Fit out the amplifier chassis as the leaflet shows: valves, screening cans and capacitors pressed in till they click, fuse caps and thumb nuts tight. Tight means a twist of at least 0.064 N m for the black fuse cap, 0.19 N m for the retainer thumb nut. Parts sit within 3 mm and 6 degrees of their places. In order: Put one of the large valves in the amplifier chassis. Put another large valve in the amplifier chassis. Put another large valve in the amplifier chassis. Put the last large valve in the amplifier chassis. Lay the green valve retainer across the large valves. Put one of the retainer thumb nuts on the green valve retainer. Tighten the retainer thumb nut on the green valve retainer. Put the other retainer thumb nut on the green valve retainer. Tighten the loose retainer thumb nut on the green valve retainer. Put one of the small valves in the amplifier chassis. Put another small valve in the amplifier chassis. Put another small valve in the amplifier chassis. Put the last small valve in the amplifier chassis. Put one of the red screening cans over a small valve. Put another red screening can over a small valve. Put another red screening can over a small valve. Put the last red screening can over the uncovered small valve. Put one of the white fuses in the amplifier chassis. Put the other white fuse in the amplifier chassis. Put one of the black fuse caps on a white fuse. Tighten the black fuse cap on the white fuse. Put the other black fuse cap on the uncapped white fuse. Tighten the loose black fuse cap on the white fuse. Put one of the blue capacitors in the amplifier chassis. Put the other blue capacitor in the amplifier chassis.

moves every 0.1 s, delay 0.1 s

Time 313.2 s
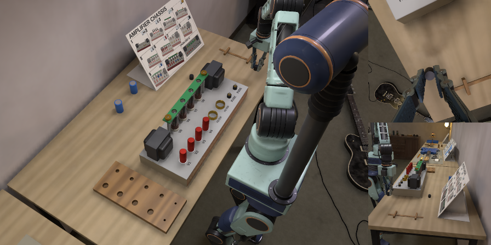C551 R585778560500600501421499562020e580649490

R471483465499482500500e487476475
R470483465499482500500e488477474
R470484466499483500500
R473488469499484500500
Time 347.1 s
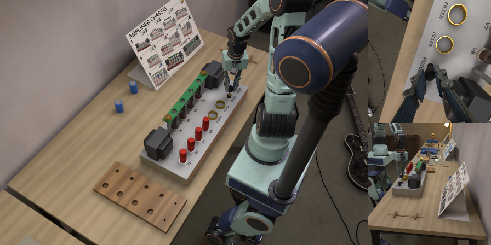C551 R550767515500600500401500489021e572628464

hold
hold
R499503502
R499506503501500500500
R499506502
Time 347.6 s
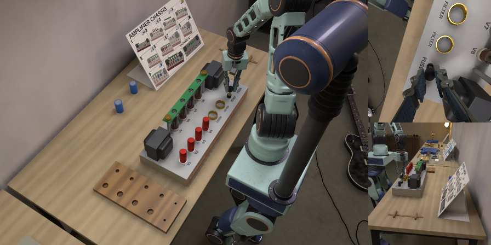C551 R550768516500600500401500489021e572629465

R500505500
R500505500
R500505500
R500506500
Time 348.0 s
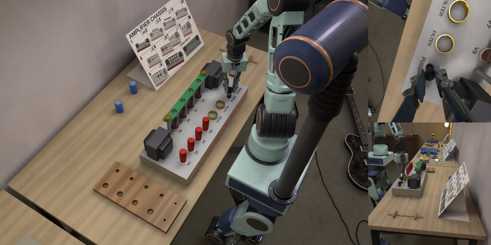C551 R550770516500600500401500489021e572630467

R501507500
R500507500
R500506500
R500504500
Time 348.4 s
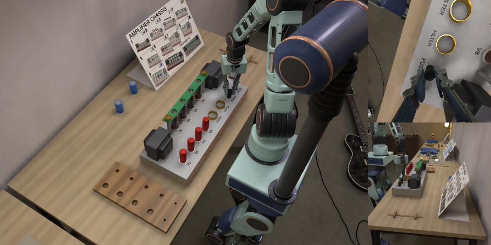C551 R550773516500600500401500489021e572631469

hold
hold
R500503500500522500500
R500503500500545500500
R499503501500552500500
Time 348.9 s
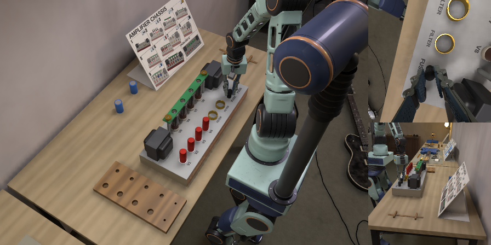C551 R550773516500600501400500502021e571631469

R499503501500553500500
R500502501500553500500
R500502501500553500500
R500502500500554500500
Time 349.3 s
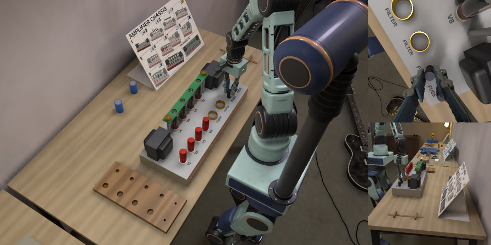C551 R550773516500600500431500573021e564630468

R500502500500554500500
R500502500500553500500
R500502500500553500500
R500502500500553500500
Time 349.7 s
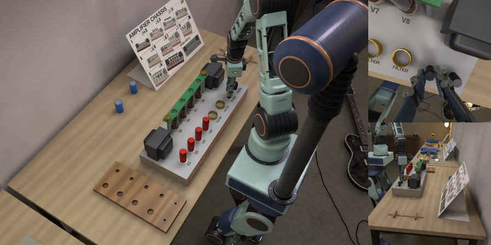C551 R550773516500600500506500600021e558631466

R500502500500553500500e482502497
R500502500500554500500
R499502500500553500500
R499502500500553500500
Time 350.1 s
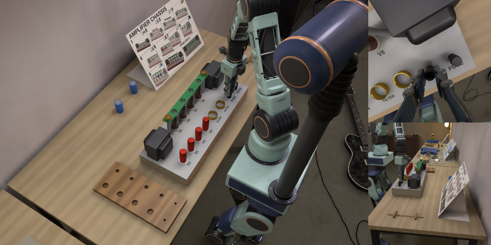C551 R550773517500600500576500565021e551631465

R499501500500554501500
R499501499500554501500
R499501499499553500500
R499501499499553501500e479506497
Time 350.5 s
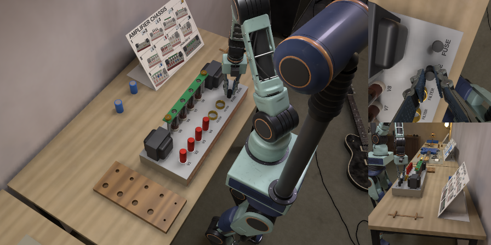C551 R551774517500600500599500490021e545633463

R498501499500553501500
R498501499499553500500
R498501500499553501500
R498501500500553501500
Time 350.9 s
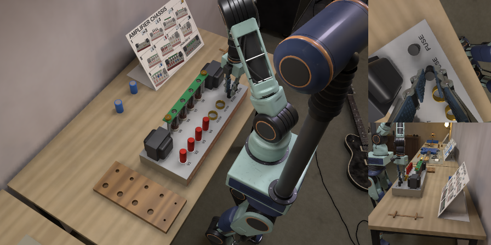C551 R551774517501600500562500421021e536635462

R498501500500553500500
R498501500499554500500
R498501500499553501500
R497501500500552501500
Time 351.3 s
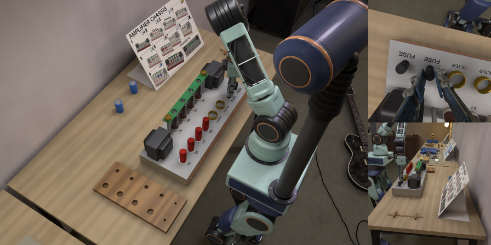C551 R552774516501600500496500400021e528639460

R497501501499553500500
R497501501499553500500e476517497
R498501501499553501500
R498501501499553501500
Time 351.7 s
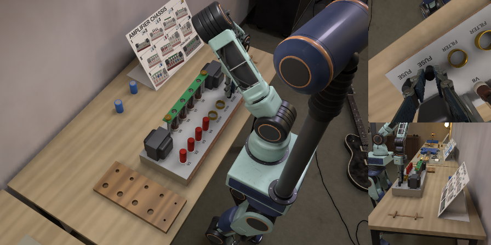C551 R552774516501600500419501441021e519644458

R498501501499552501500
R498501502499553501500e481519497
R498500502499550501500
R498500502500531501500
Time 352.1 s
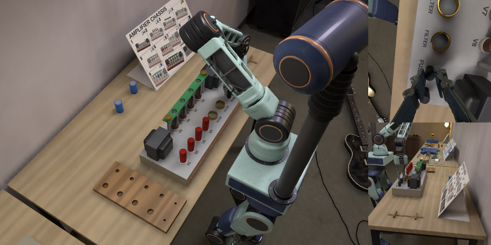C551 R552774516500600500402500518021e511652457

hold
R499500502500502501500
hold
hold
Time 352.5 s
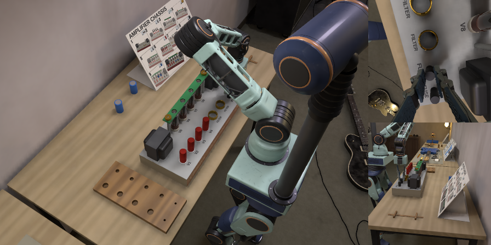C551 R551774516501600500410501544021e508654456

R499500502501500501521
hold
R499501501500499500500
hold
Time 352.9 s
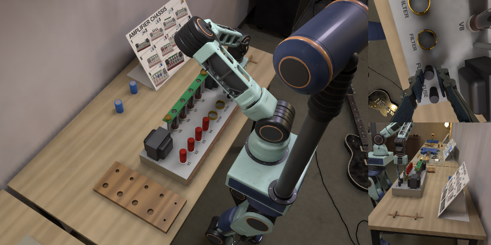C551 R551774516500600500410500544033e508654456

R500500499500496500500
R500500499500478500500
R500500500501458500500
R500499501501449500500
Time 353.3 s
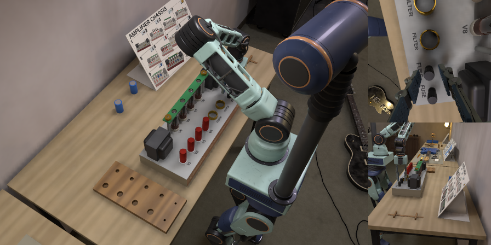C551 R551774516500600500405501531042e509653457

R500499500501447500500
R500500500501447500500
R500500499501448500500e517487504
R500500499500447500500
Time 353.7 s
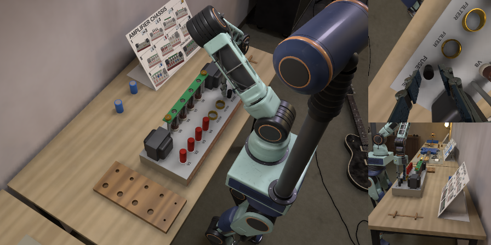C551 R551774516500600500412500453042e518646458

R500500500501447500500
R500500501501447500500
R500499500501447500500
R500499500501448500500
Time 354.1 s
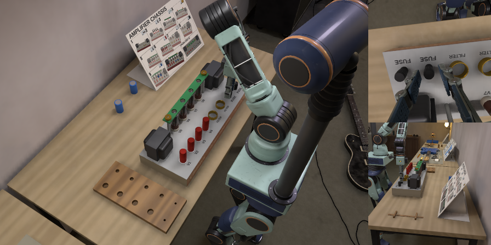C551 R551774516500600500473500404042e526640460

R500500499500448500500
R500500500500447499500
R500500500501447500500
R500500500501448500500
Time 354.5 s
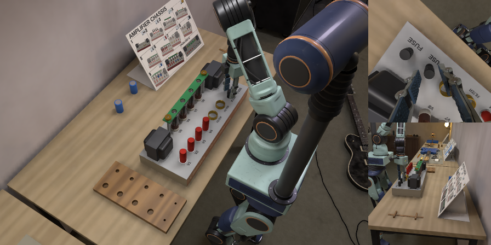C551 R551774516500600500552500415042e535636461

R501499500501448500500
R500500500500448500500
R500500500500448500500
R500500500500448500500
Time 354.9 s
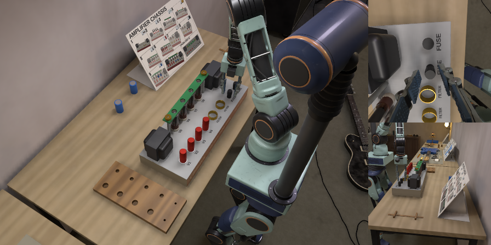C551 R551774516500600500598500478042e543633463

R500500500500447500500
R500500500500447500500
R500500500501448500500
R501499500501448500500
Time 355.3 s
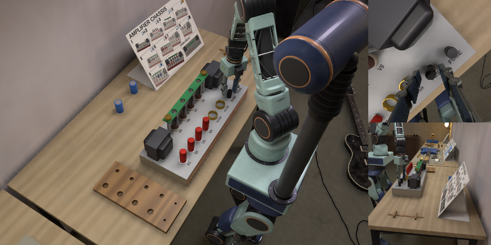C551 R550774516500600500583500556042e551631465

R500500500500447500500
R500500500500447500500
R500500500500448500500
R501500500500447500500
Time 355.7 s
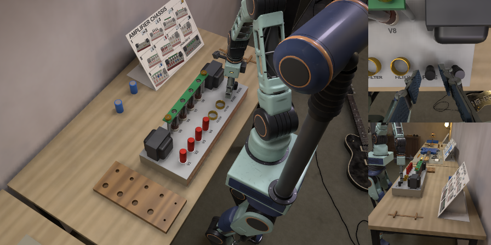C551 R550774516500600500517500599042e557631466

R500500500500448500500
R500500500500448500500
R500500500500448500500
R501500500500447500500
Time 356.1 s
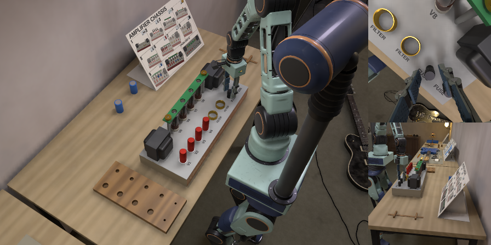C551 R550774516500600500440500580042e564631468

R500501500500451500500
R500501500500470500500
R500500500500490500500
hold
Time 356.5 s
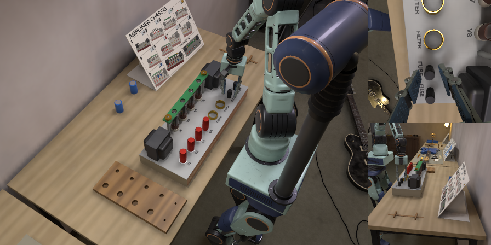C551 R550774516500600500403500526042e569631469

hold
R500500500500501500468
hold
hold
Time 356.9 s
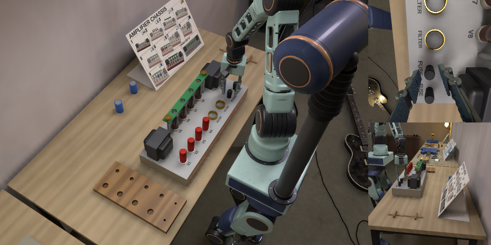C551 R550774516500600500403500525039e569631469

hold
hold
hold
R500500500500504500500
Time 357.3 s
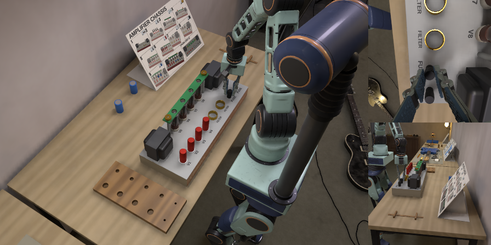C551 R550774516500600500403500525021e569631469

R500500500500523500500
R500500500500543500500
R500500500500552500500e482499496
R500500500500553500500
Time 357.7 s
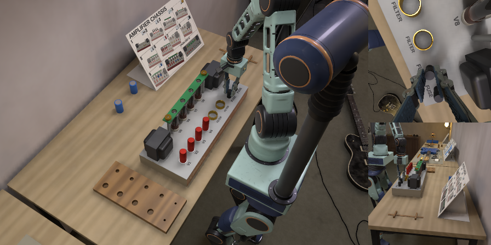C551 R550774516500600500424500564021e567631469

R500500500500554500500
R500500500500554500500
R500500500500553500500
R500500500500553500500
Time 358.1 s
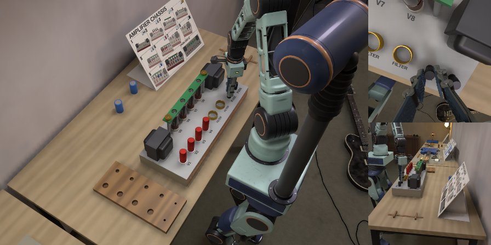C551 R550774516500600500495500600021e559631467

R500500500500554500500
R500500499500554500500
R499500499500554500500
R499500499500554500500
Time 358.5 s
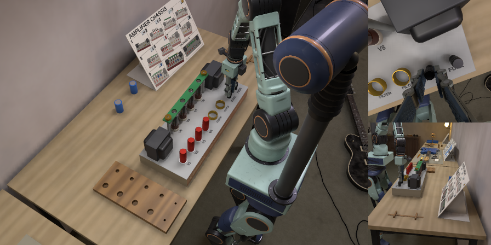C551 R551774516500600500570500571021e553631466

R499500499500553500500e481503495
R499500499499553500500
R499500499499554500500
R499500499500553500500
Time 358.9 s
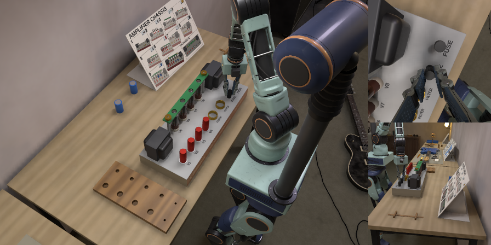C551 R551774516500600500600500497021e546632464

R499500499499553500500
R499500499499554501500
R499500499499553501500
R499500500499553500500e477510496
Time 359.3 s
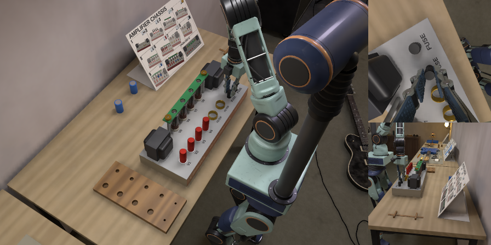C551 R551774516500600501566501424021e538634462

R499500500499553500500
R499500500499553500500
R499500500499553501500
R499500500499554501500
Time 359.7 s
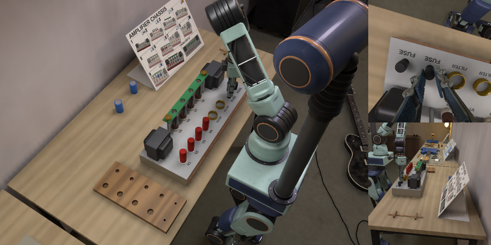C551 R551774516500600500490500400021e529639460

R499500500499554500500
R499500500499554500500e476516497
R499500500499554501500
R499500501499553501500
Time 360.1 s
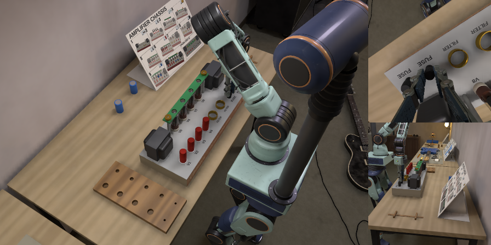C551 R552774516500600501420501440021e520644458

R499501501498553501500
R499501501499553501500
R499501501499554501500e482519497
R500500501499550501500
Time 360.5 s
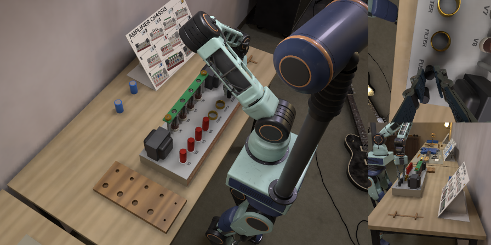C551 R552774516500600500400500507021e512651457

R500500501499531501500
hold
hold
hold
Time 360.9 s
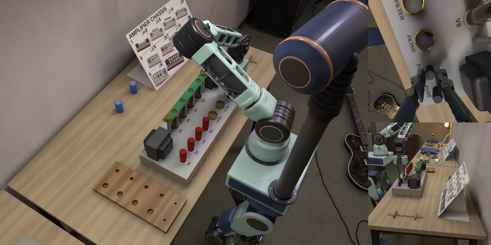C551 R552774516500600500415500553021e507656457

R500500501500500500521
hold
hold
hold
hold
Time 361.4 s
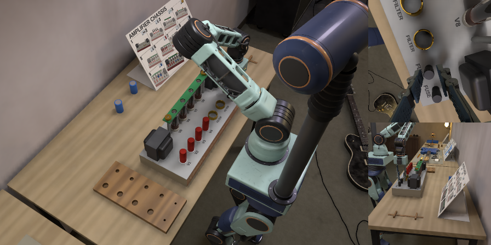C551 R552774516500600500415500553040e507656457

hold
R500501499500488500500
R500501499501467500500
R500500500501453500500
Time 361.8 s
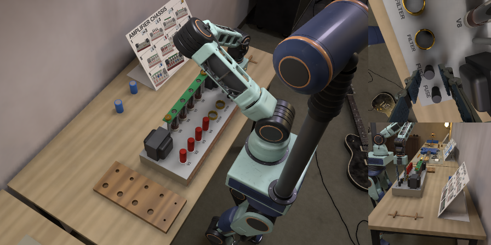C551 R552774516500600500412500547042e508655457

R500499500501450500500
R500500500501449500500
R500500500501449499500e515487503
R500499500501449499500
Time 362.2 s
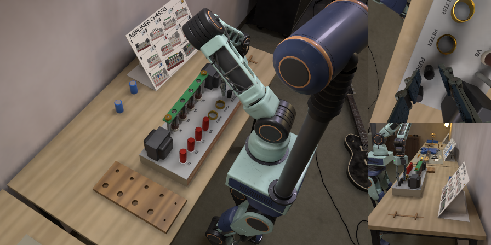C551 R551774516500600500403500475042e515648458

R500499500500449500500
R500500500500448500500
R500500500501449500500
R500500499501449500500
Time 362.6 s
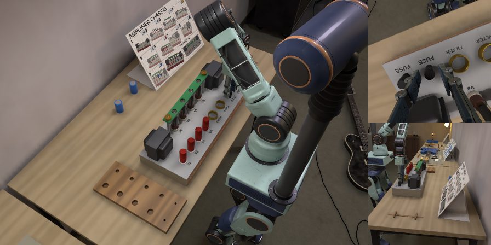C551 R551774516500600500450500414042e523642460

R500500500501449500500
R500500500501450500500
R500499500500450500500
R500499500500449500500
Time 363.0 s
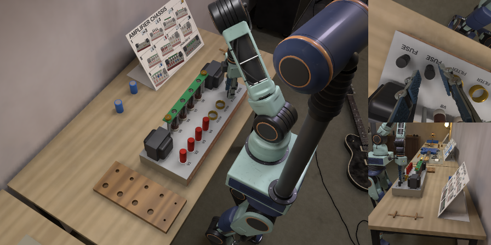C551 R551774516500600501525501403042e532637461

R500500500501449500500
R500500500501449500500
R500500500500449500500
R500500500500449500500
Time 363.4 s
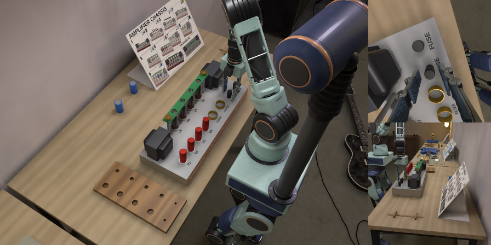C551 R551774516500600500586500449042e540634463

R500500500501449500500
R500500500501449500500
R500500500500449500500
R500500500500450499500
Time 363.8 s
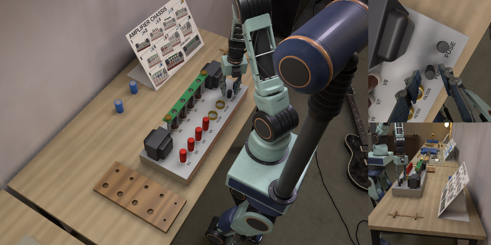C551 R551774516500600501597500525042e548632464

R500499500500450500500
R500499499500449500500
R501500500500449500500
R500501500500449500500
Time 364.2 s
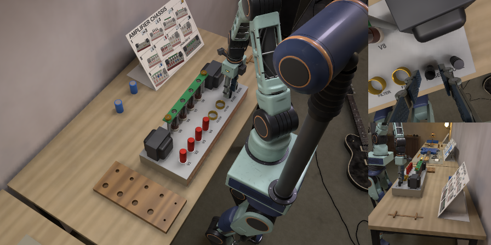C551 R550774516500600500559500580042e554631466

R500500501500450500500
R500500500500449500500
R500500500500449500500
R500500500500450500500e510500502
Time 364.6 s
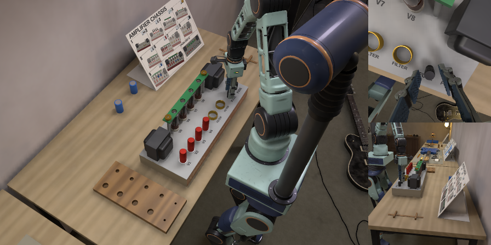C551 R550774516500600500475500597042e561631467

R500500500500450500500
R500500499500461500500
R501500500500481500500
R500500500
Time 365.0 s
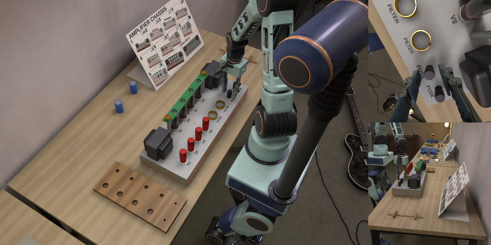C551 R550774516500600500418500557042e565631468

hold
hold
R500500500500501500468
hold
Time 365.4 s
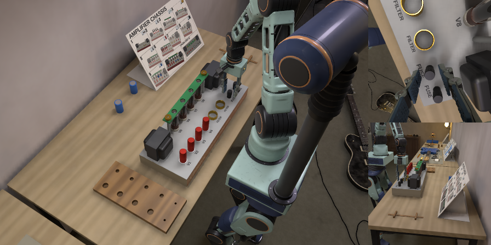C551 R550774516500600500416500554042e565631468

hold
hold
hold
hold
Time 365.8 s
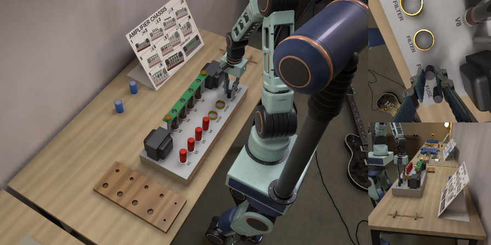C551 R550774516500600500416500554021e565631468

R500500500500512500500
R500500500500533501500
R500500500500547500500
R500500500500552500500
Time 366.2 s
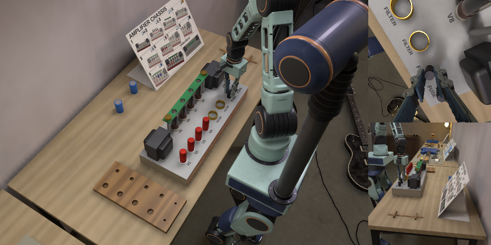C551 R550774516500600500431500573021e564631468

R500500500500553500500
R500500500500552500500
R500500500500552500500
R500500500500552500500
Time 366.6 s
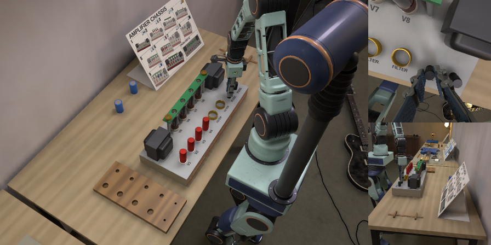C551 R550774516500600500495500600021e558631467

R500500499500552500500e482501495
R500500499500553500500
R500500499500552500500
R500500499500552500500
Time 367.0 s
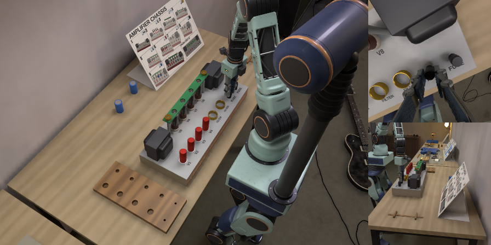C551 R551774516500600500575500566021e551632465

R500500499499552500500
R499500499499553500500
R499500499500553500500
R499500499499552500500
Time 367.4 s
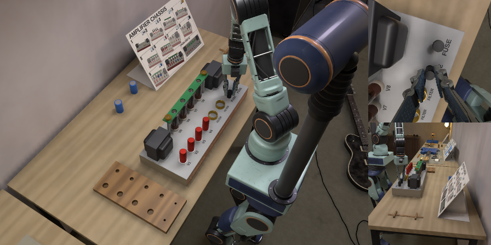C551 R551774516500600500600500491021e544633464

R499500499499552500500
R499500499499552500500e479508496
R499500499499553501500
R499500499499552501500
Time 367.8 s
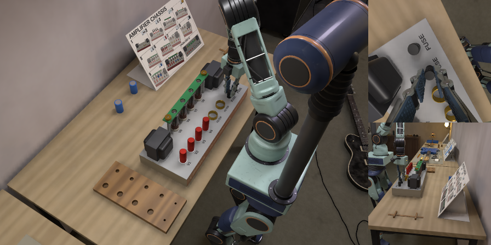C551 R551774516500600500563500422021e536635462

R499500500499552500500
R499500500499552500500
R499500500499552500500e477513497
R499500500499552501500
